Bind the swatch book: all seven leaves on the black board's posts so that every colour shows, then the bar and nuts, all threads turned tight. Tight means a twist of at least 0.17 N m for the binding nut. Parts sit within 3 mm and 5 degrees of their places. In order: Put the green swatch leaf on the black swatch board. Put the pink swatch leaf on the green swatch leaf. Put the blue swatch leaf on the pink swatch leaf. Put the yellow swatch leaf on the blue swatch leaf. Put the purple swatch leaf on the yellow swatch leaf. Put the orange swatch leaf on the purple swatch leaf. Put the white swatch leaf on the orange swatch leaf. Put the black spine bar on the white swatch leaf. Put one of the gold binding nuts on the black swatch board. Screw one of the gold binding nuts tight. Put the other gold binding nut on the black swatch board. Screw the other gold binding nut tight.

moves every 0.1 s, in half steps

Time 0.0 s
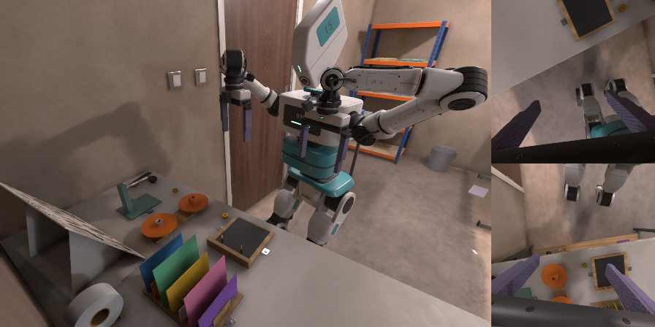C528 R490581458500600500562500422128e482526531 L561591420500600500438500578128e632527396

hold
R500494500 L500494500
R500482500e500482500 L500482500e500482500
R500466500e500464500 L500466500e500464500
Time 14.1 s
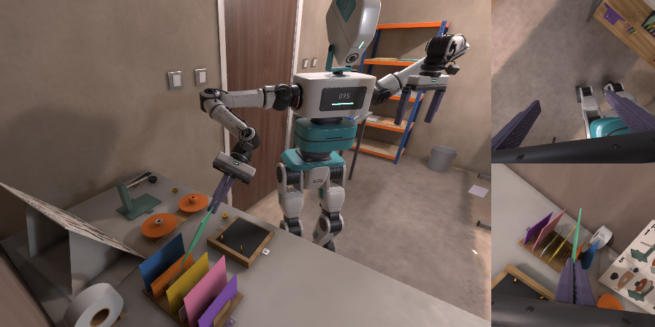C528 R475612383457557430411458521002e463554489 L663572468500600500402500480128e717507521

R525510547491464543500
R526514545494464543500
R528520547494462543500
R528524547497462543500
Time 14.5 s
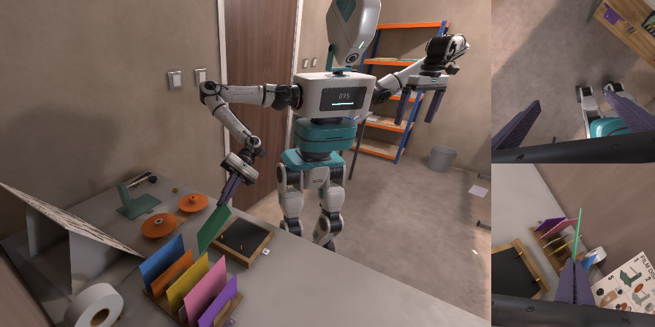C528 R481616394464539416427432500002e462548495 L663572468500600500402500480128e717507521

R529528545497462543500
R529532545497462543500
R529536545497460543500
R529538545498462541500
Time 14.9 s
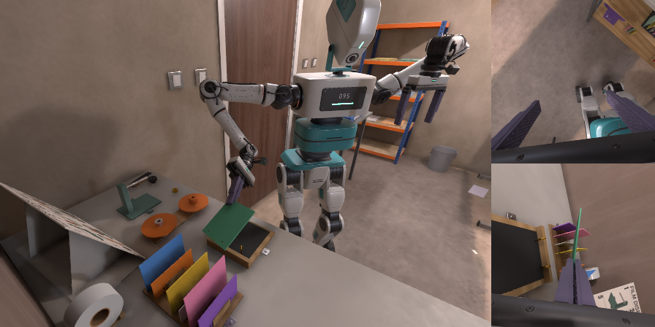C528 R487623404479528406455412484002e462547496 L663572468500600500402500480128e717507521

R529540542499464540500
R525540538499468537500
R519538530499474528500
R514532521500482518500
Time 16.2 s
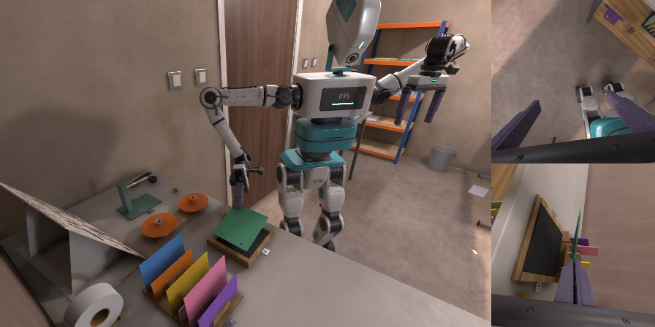C528 R493635412495524403484404477002e462553492 L663572468500600500402500480128e717507521

R500518500
R499520501
R500520500
R500520500
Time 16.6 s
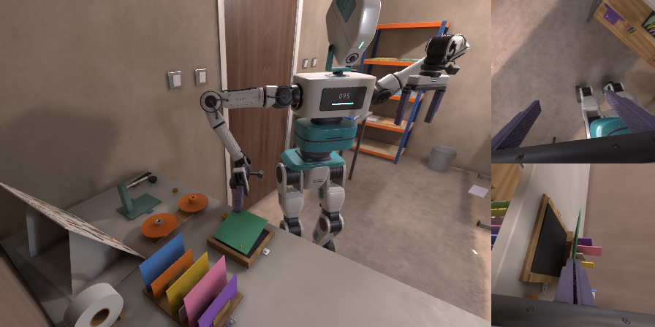C528 R493639412495524403484404477002e463557491 L663572468500600500402500480128e717507521

R500520500
R501518501
R500512500
R500508500
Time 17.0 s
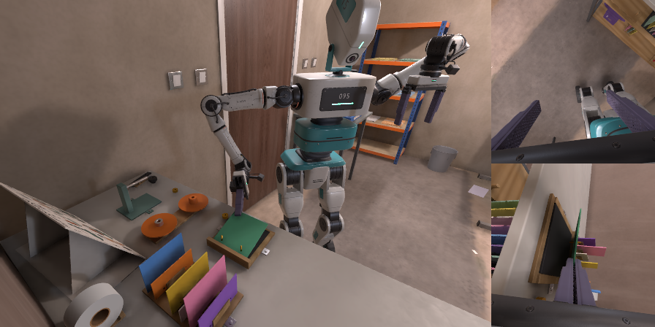C528 R493643412495524403484404477002e463560490 L663572468500600500402500480128e717507521

hold
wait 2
R500500500500500500511
hold
hold
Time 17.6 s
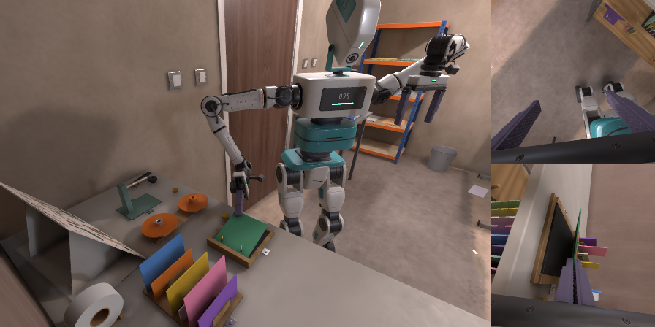C528 R493643413495524403484404477008e463561490 L663572468500600500402500480128e717507521

hold
hold
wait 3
R500502500503500500500
R500506500506500497500
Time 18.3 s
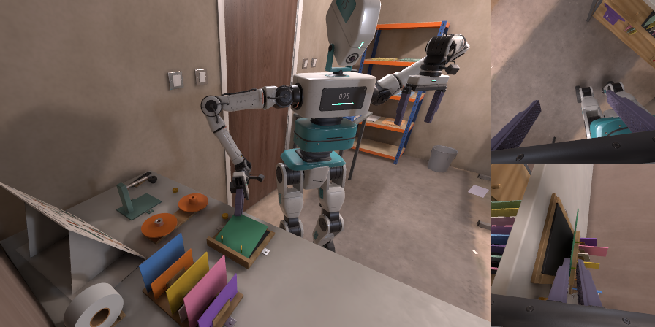C528 R493644413495525403484404476013e463561490 L663572468500600500402500480128e717507521

R501510501508500494500
R503516503512500492500
R505516507514500491500
R511512515510500492500
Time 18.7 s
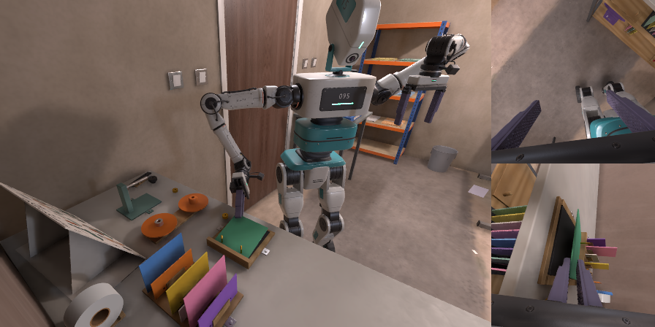C528 R494647414497533406478408468013e463558491 L663572468500600500402500480128e717507521

R514506523507500495500
R519504530
R520494532
R520486529
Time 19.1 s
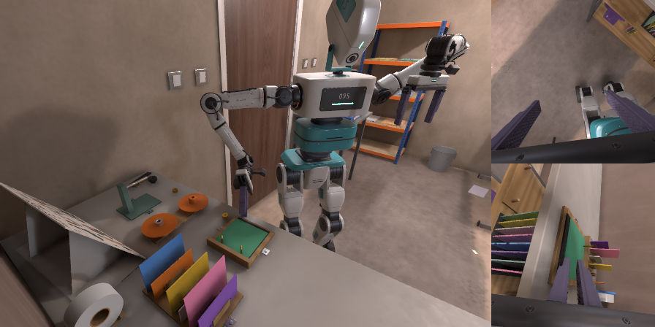C528 R498646420497536407477409466013e463558491 L663572468500600500402500480128e717507521

R512476519501502499500
R507466504503506494500
R500462482502514489507
R494464462503522481500
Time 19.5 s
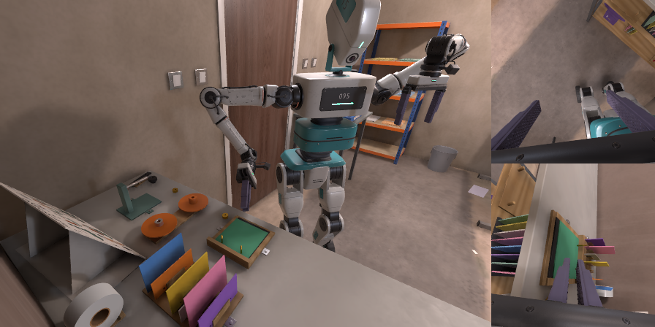C528 R499639419492538408469411466017e462553493 L663572468500600500402500480128e717507521

R487466445506530473500
R484470434507538466500
R483472429507542463500
R485474427508542464500
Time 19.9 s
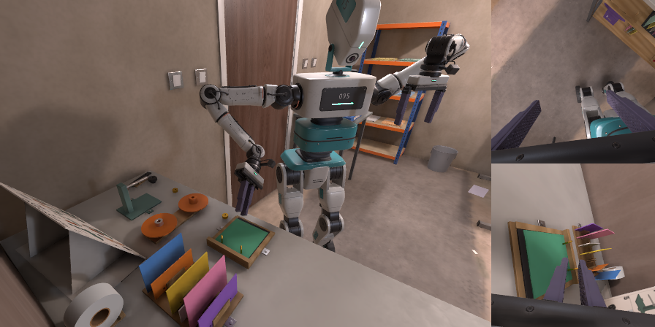C528 R495633404477546414439425476020e462552493 L663572468500600500402500480128e717507521

R483474429508540464500
R486476431509540463500
R486476431509542463500
R488474430508542464500
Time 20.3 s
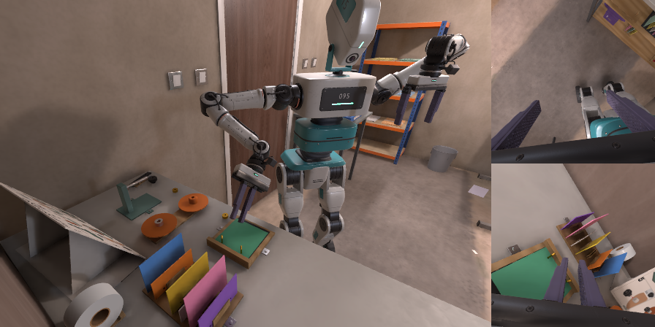C528 R492627389467559426416446495020e463558487 L663572468500600500402500480128e717507521

R488476433508542464500
R488476433508542464500e523534445
R489476431508542464500e529524435
R492474431508540464500e535526434
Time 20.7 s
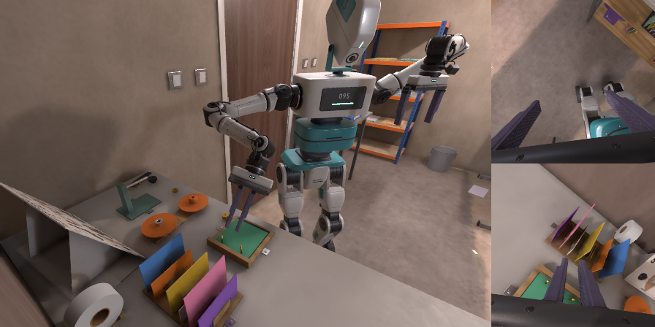C528 R490621373464573441407471520020e469565475 L663572468500600500402500480128e717507521

R492474431508540464500e542528433
R491476433508542464500e551520425
R492478434507538466500
R491488441505534470500
